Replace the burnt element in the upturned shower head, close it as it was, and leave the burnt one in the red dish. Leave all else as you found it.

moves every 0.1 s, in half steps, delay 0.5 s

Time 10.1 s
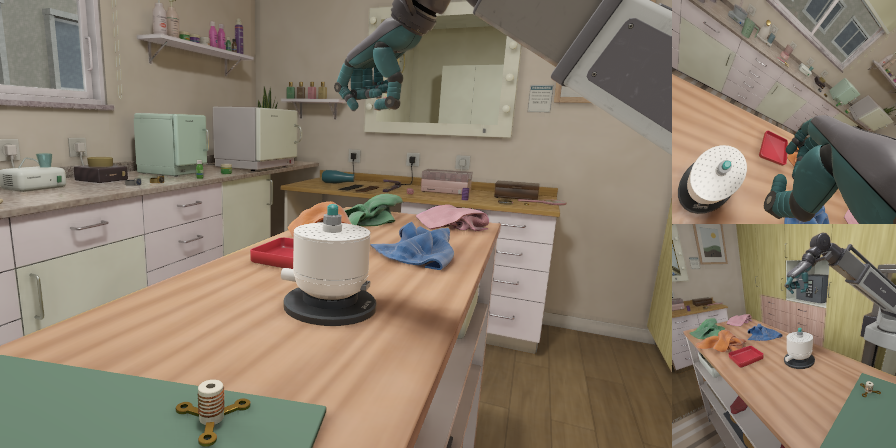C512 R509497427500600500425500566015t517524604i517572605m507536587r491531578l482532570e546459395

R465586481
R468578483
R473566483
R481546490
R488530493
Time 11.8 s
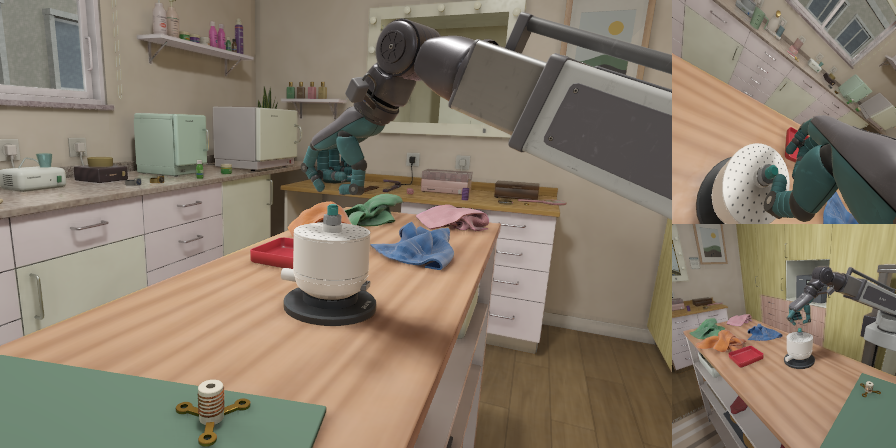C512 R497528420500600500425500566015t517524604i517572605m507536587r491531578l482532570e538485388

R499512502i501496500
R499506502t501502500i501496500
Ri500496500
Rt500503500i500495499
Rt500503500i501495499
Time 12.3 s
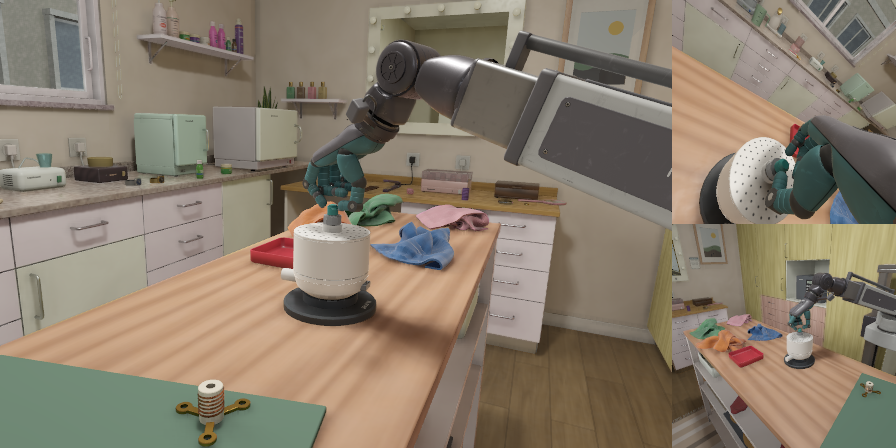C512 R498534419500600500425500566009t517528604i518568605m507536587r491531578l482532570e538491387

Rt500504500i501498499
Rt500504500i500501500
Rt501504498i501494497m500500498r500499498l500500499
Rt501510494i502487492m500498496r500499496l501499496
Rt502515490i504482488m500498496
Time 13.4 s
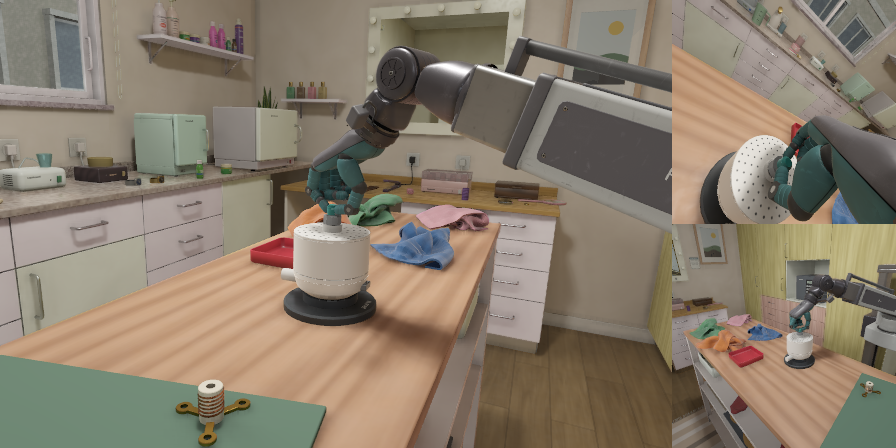C512 R498535419500600500425500566000t518534604i519559604m507535583r492530575l482531567e539492387

Rt502517488m500499496r500499496l500500497
Rm500499496r500499496
hold
Rm500500497r500500497l500500499
Rt501513492i503488492
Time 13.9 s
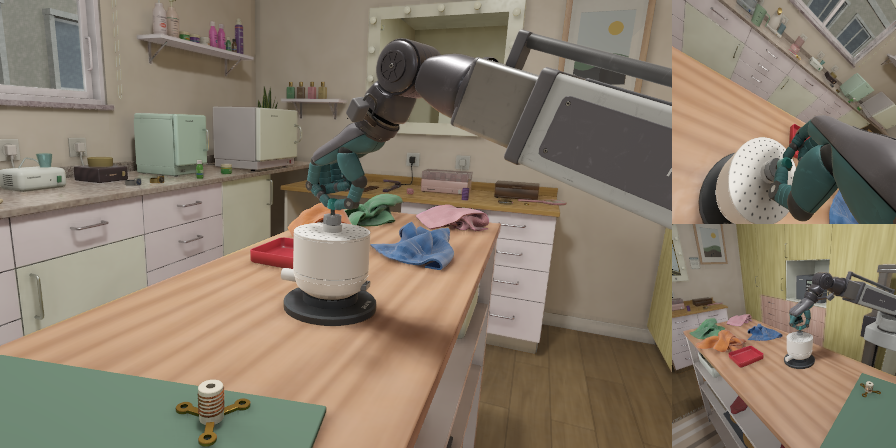C512 R498533419500600500425500566000t518534605i519558604m507533577r492529570l484531560e538490387

Rt500505498i501496498m500500501r500500499
Rt500499500i500501500r500500501l500500501
hold
Rt500498499
Ri500500499
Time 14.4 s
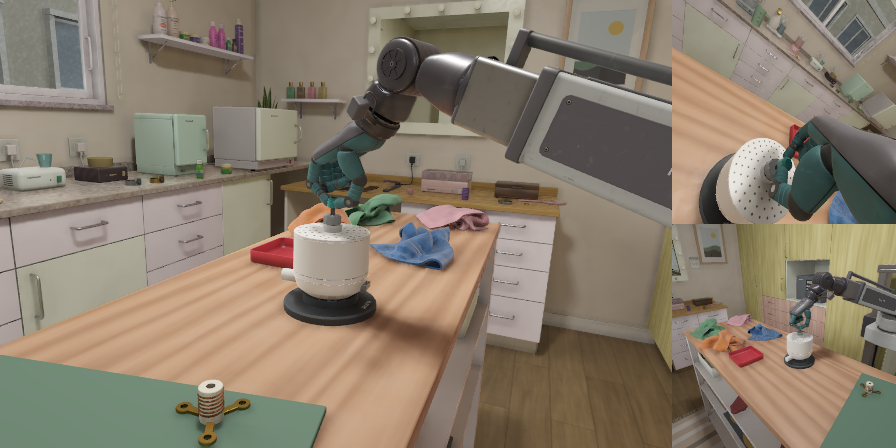C512 R498533419500600500425500566000t518534605i519558604m507532572r492528566l483531557e539490387

Rt500497500i500502500
Rt499493501i499507501m500501503r500500503l500500504
Rt499490500i498512501r500502505l500500505
Rt499492500i498509500m500503509r500501505l500499507
Rt500497499i499505500m499503509l499501508
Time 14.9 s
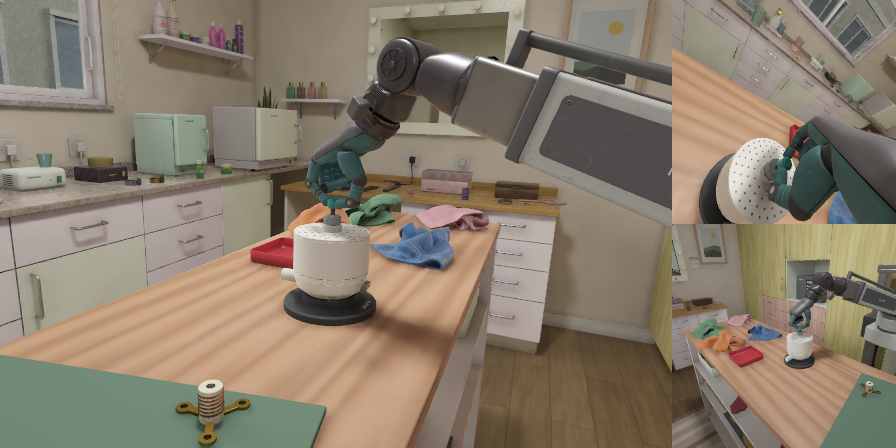C512 R498533419500600500425500566000t518532605i519561605m507531574r492528567l483531557e539490387

Rm499503509r499501503l499501505
Rt500501499m500501503r499501503l500501504
R499490502m500501503r500501503l500501502
R499482502i500499500m500501502r500501503l501501502
R499480502l500501502
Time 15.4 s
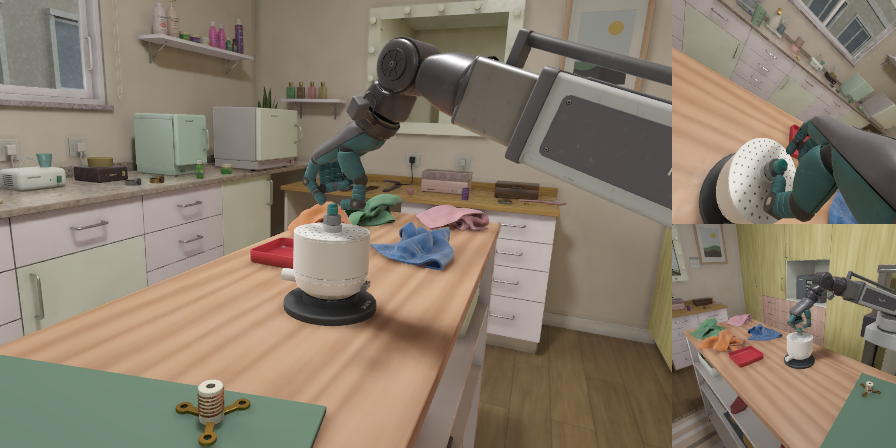C512 R498533419500600500425500566015t517522605i517572605m507533579r492529572l483530563e539490387

R497484501l500501502
R497490501l500501502
hold
R499498502
hold
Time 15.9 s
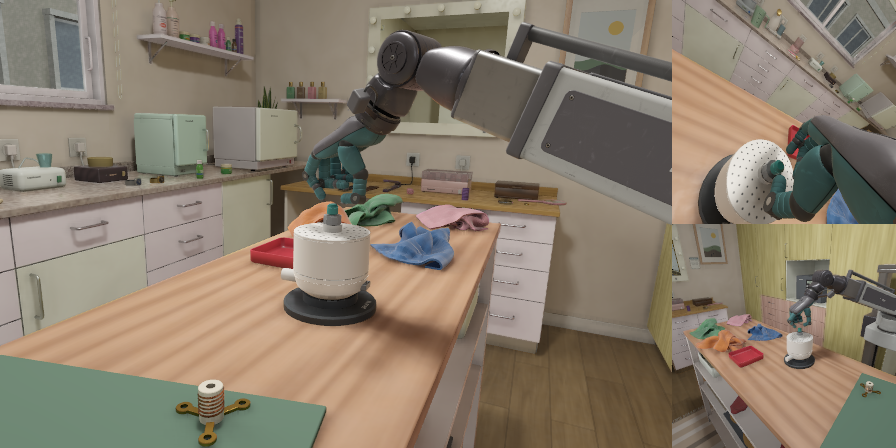C512 R498530419500600500425500566016t517523604i517572605m506535586r492531577l482532568e539488388

hold
hold
hold
R500514500
R500528500t500502500i500498500
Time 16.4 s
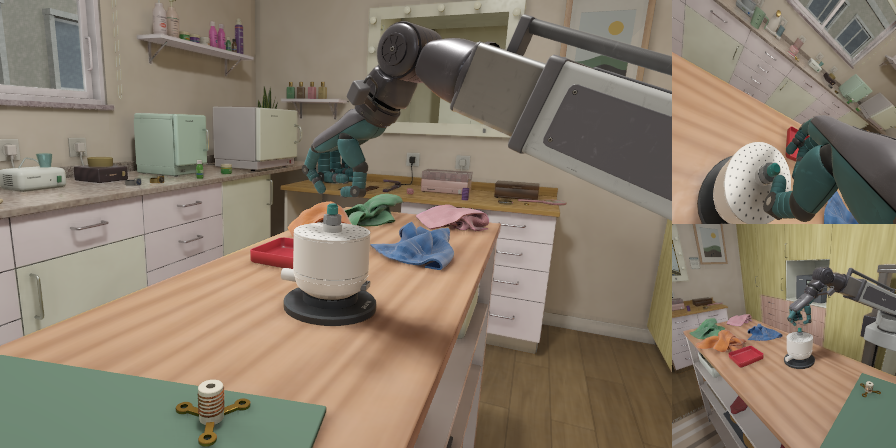C512 R497528419500600500425500566015t517523604i517572605m506536587r491531578l482532570e538486388

R499532502t501505500i501495500
R499526502
R499518502t500504500i500495500
R499512502i501495499
Rt500502500i501495499
Rt500502500i501495499
Rt500503500i500495499
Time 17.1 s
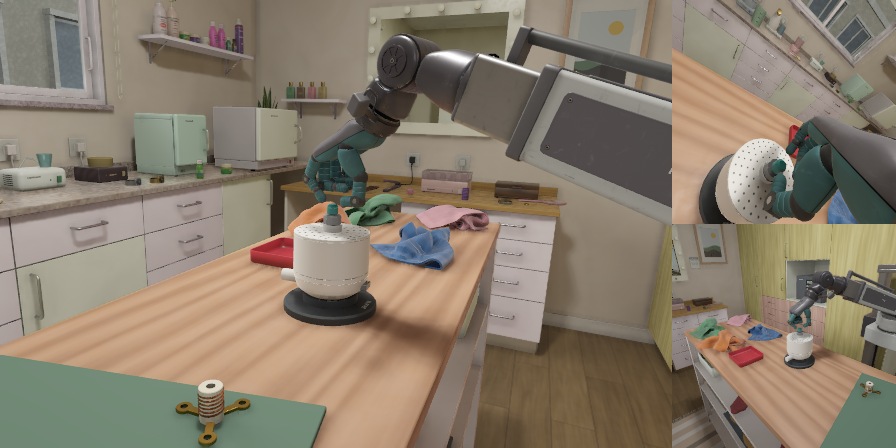C512 R498533419500600500425500566013t517525604i517570605m506536587r491531578l482532570e539490387

Rt500503500i500495499
Rt500504500i499500500
Rt500502500i500499500
Rt501508496i502491495m500500498r500500498l501500499
Rt502517490i504481487m500498496r500499496l501499496
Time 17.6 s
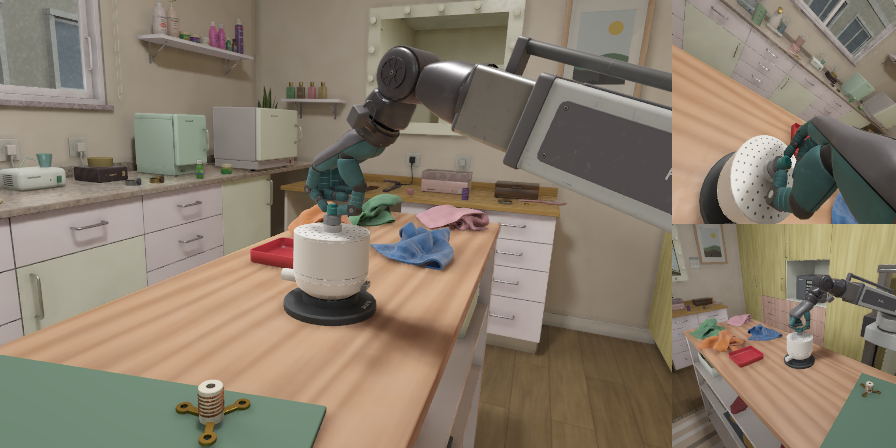C512 R498535419500600500425500566004t518530604i519562604m506536587r491531578l482532570e539492387

Rt503523484i506477480m500498496l502499496
Ri505479482m500498496r500499496l502499496
Rt504525483i505478483m500498496r500499496l502500496
R498492499m500498496r500499496l501499496
R498482499t504525482m500499496r500499496l501499496
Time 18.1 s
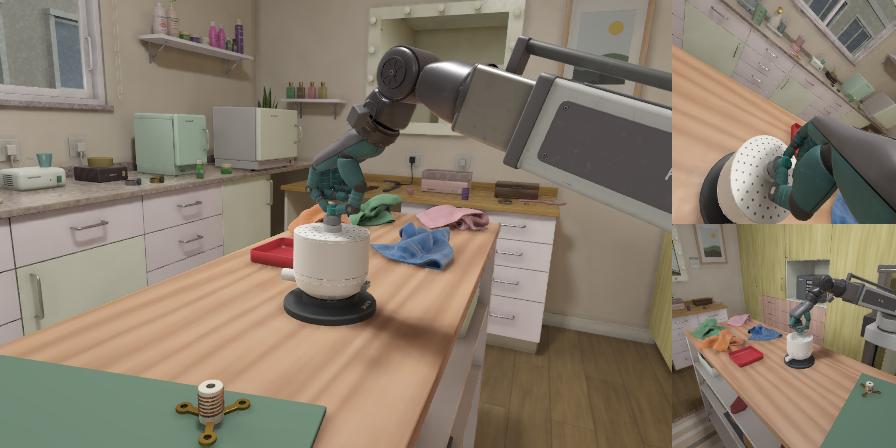C512 R498535419500600500425500566000t517533604i519560605m506536587r491531578l482532570e539492387

R500482500t504525481m500499496r500499496l500499496
R499490502m500499496r500499496
R499496502m500499496r500499496l500500498
Rm501499496r500499496l500501498
hold
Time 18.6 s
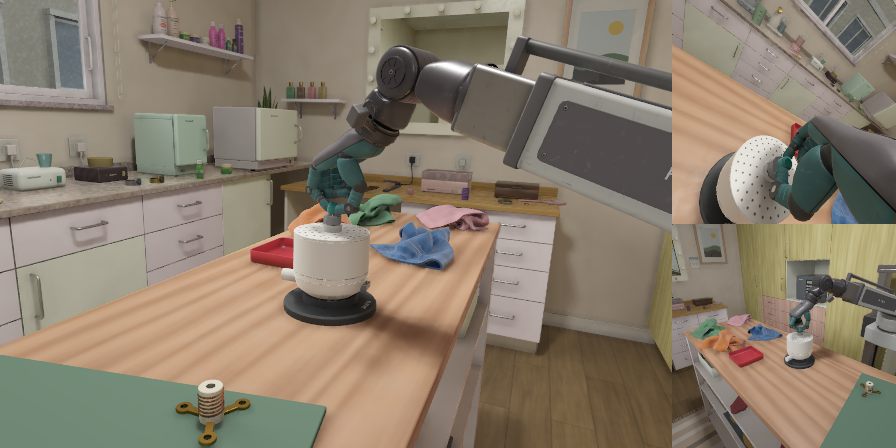C512 R498535419500600500425500566000t517534605i519558603m506533580r492530572l484531563e539491387

Rt503524480m500500497r500500497
R498498499t503523481i505480484l501500499
R497484496498502499500t503519485i504483488m500501498r500500497
R494474490498508499500t502514489i503487492m500501498
R486482475497520501500t501510492i502490495m500501498r500501498
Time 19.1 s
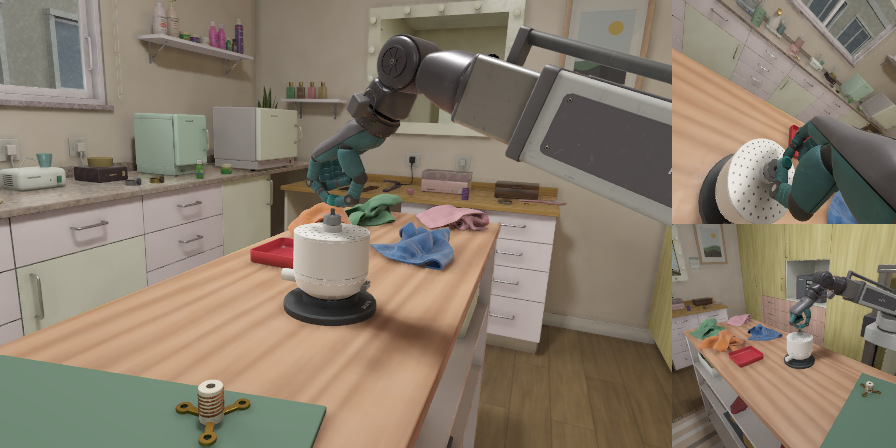C512 R498532419500600500425500566000t518535605i519558603m507531574r492528567l483530558e539489387

R481500460496532500500t500508494i502491496
R478516452494538499500t499506495i501492496
R476526451492540498500t499505495i501492496l500500501
R477536449492540498500t499504496i501493496
R476544448495538497500i501493497
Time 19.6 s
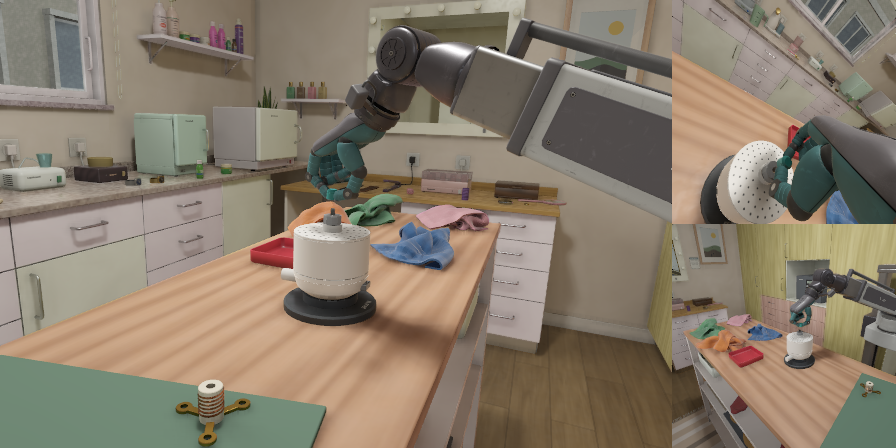C512 R497529418500600500426500568000t519535605i519559604m507532571r492528564l484531556e538487386

R476550448495538497500t499503497i501494497
R476558451494540499500m500500501
R476570451494540499500l501500502
R478582452494538499500m500500502
R481590460494532499500t499502498r499501500
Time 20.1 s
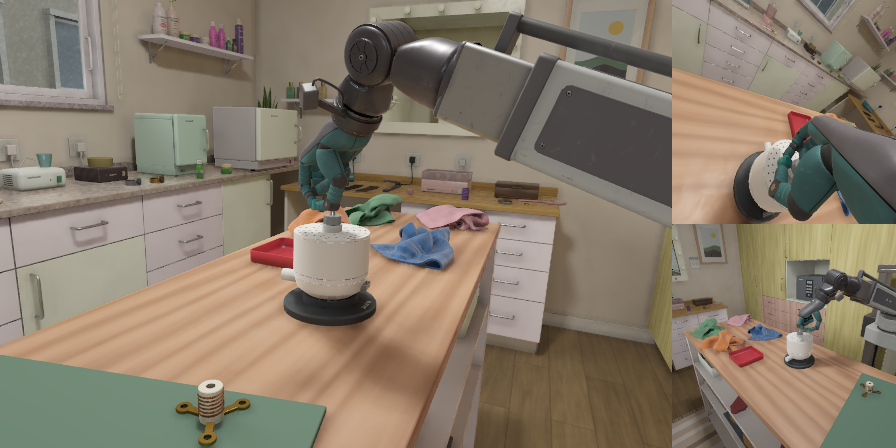C512 R492533406500600494452505588000t519535604i518560605m507533570r492529564l483531556e529489373

R484592471494524499500m500500502l500500502
R491576484496514498500
R497552494498506499500t500502498m500500502l500500502
R498530499r500500499l501500502
R499516502
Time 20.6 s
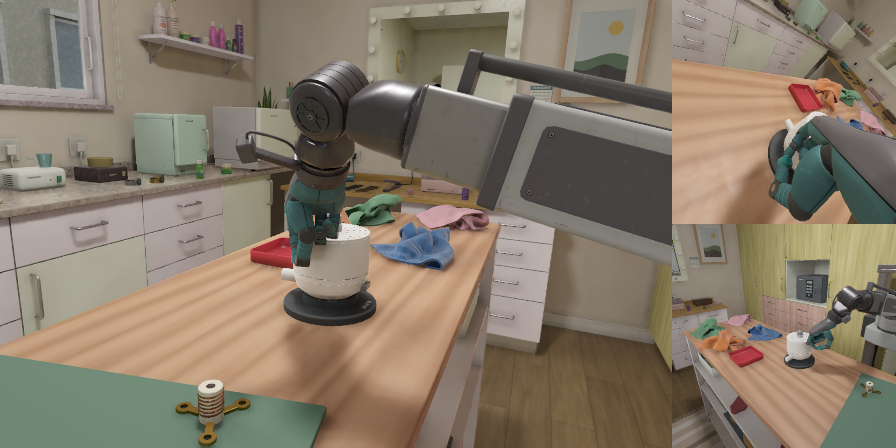C512 R487550392499599490485510598000t518535604i518560605m507532571r492529564l483531557e517502361

Rl501500502
hold
hold
hold
R500504500505500498500
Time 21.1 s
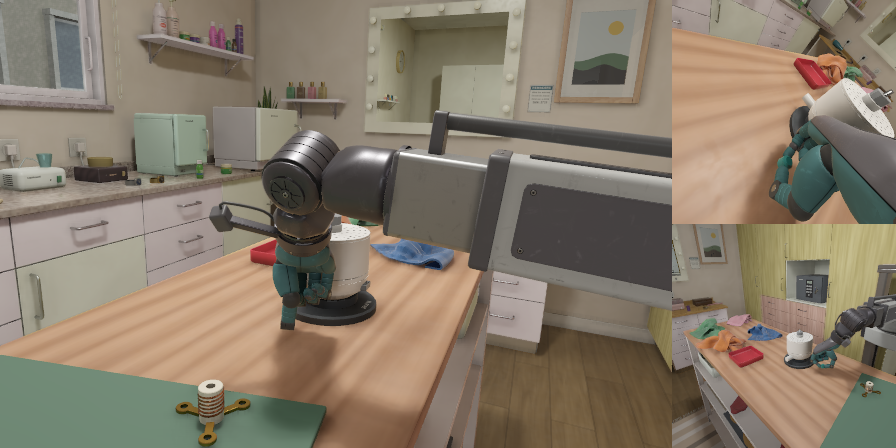C512 R485567387499599488497512599000t518535604i518560605m507532573r492529566l483531558e513515357

R498506499511500497500
R498508499512500495500
R499510502513500493500
R499512502514500494500
R498510499514500494500
R498512499512500495500
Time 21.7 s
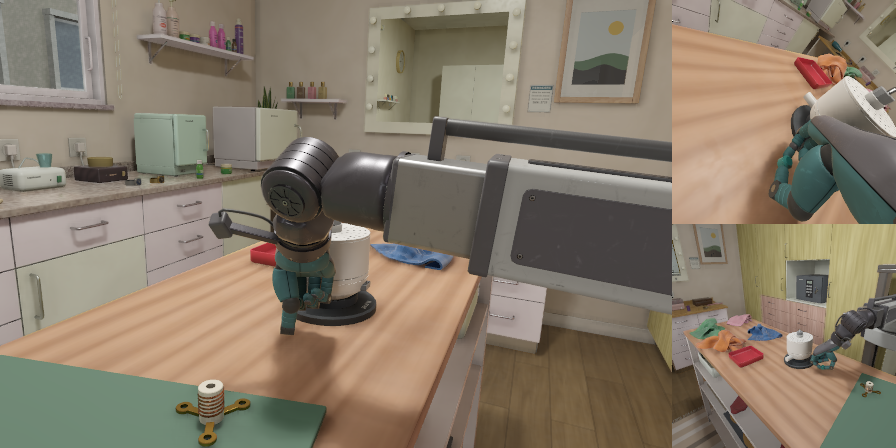C512 R485568387499600490497510599000t518535604i518560605m507532573r492529566l483531558e513516357

R499514502508500498500
R499514502
R499510502t500501499i501495498r500500499
R499504502i500498499r500500499l500500501
R499500502t500499500i500501500r500500499l500500499
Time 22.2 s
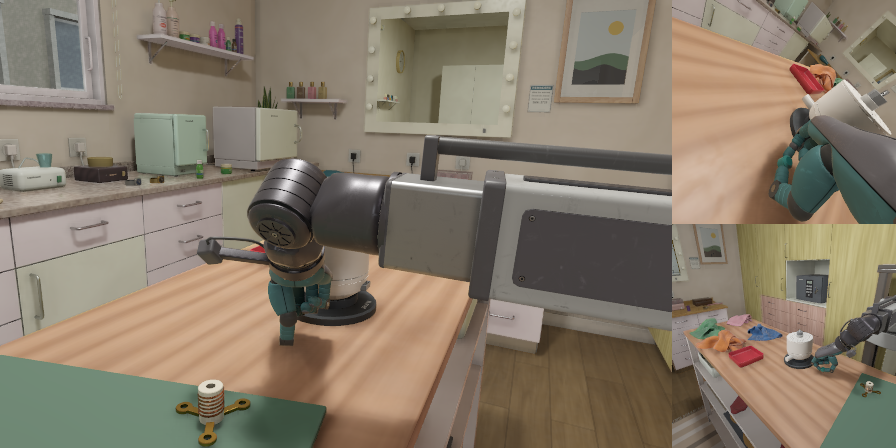C512 R485570388504600502498498600000t518535604i518560605m507532573r492529566l483531558e511520352

Rr500500499l500500499
Rt500499500i500501501r499500500l501500500
Rt500499500r500500501l500500501
Rt500497500i499503501r500500501
Rt499492501i498508501m500501503r500500503l500500503
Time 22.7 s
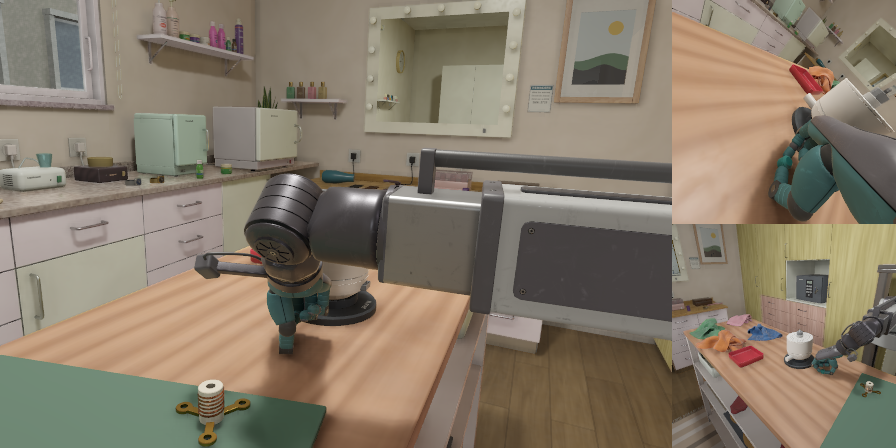C512 R485573388505600505497495600000t518534604i518561605m507532573r492529566l483531559e511523350

Rt499489500i498513500m500500506l500500506
Rt499493500i498513499m499503510r500500503l500501506
Rt499496500i499510499m499503509r500501503l500501505
R500498500t500498500i500501500m499503507r500501503
R500480500i501496500r499501503l500501503
